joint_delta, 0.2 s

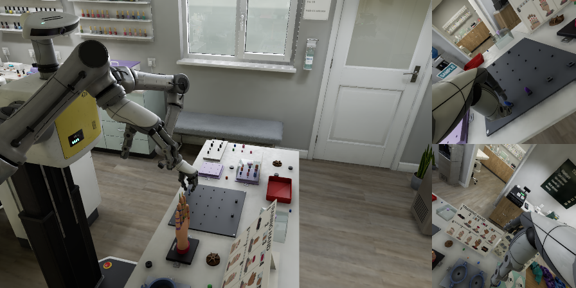R joints 70 75 -26 117 -100 102 -128, 514 -258 573, 0 0 -100, 100 0 0, 104, tips 9 -10 133, 25 112 135, 7 113 135, -11 113 131. L joints 47 68 -119 120 -21 -58 126, 410 297 36, 0 0 -100, -100 2 0, 6, tips 16 -34 135, 17 -67 135, 7 -47 80, -11 -43 71. Torso joints 881. Base. Camera 811 -812 951, -20 85 -49, 97 24 1

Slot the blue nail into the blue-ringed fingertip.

L500500500500500500500494t501494500i500503501m500500500r500500500 B500500500
